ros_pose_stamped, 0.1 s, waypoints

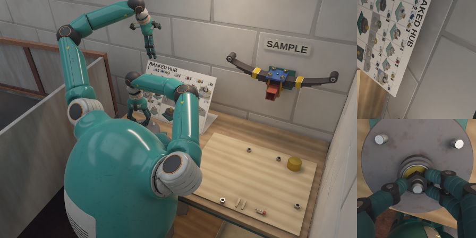R 279 257 144, 1 0 -100, 62 -78 1, 19, tips 0 -18 146, 12 18 147, -12 18 147. L 518 355 438, 48 10 -87, 76 44 47, 126, tips 0 86 138, 12 -85 140, -12 -86 139. Base. Camera -404 -648 1010, 57 55 -61, 67 -74 -4
right_pose: {position: {x: 0.2793, y: 0.2571, z: 0.1436}, orientation: {x: 0.944, y: 0.331, z: 0.002, w: 0.002}}
right_gripper: {position: 0.0195}
right_thumb: {thumb_x: 0.0000, thumb_y: -0.0184, thumb_z: 0.1462}
right_index: {index_x: 0.0115, index_y: 0.0182, index_z: 0.1472}
right_middle: {middle_x: -0.0115, middle_y: 0.0181, middle_z: 0.1469}
left_pose: {position: {x: 0.5176, y: 0.3554, z: 0.4384}, orientation: {x: 0.500, y: 0.827, z: 0.173, w: 0.188}}
left_gripper: {position: 0.1261}
left_thumb: {thumb_x: 0.0000, thumb_y: 0.0864, thumb_z: 0.1384}
left_index: {index_x: 0.0115, index_y: -0.0850, index_z: 0.1397}
left_middle: {middle_x: -0.0115, middle_y: -0.0857, middle_z: 0.1395}
base: {forward: 0.0000, left: 0.0000, turn_left: 0.000}

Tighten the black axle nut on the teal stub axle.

right_pose: {position: {x: 0.2792, y: 0.2581, z: 0.1436}, orientation: {x: 0.971, y: 0.239, z: 0.002, w: 0.002}}
right_gripper: {position: 0.0031}
right_thumb: {thumb_x: 0.0000, thumb_y: -0.0115, thumb_z: 0.1432}
right_index: {index_x: 0.0115, index_y: 0.0112, index_z: 0.1452}
right_middle: {middle_x: -0.0115, middle_y: 0.0131, middle_z: 0.1449}
left_pose: {position: {x: 0.5177, y: 0.3562, z: 0.4381}, orientation: {x: 0.504, y: 0.827, z: 0.170, w: 0.185}}
left_thumb: {thumb_x: 0.0000, thumb_y: 0.0869, thumb_z: 0.1387}
left_index: {index_x: 0.0115, index_y: -0.0835, index_z: 0.1404}
left_middle: {middle_x: -0.0115, middle_y: -0.0859, middle_z: 0.1396}
base: {forward: -0.0002, left: -0.0002, turn_left: 0.000}
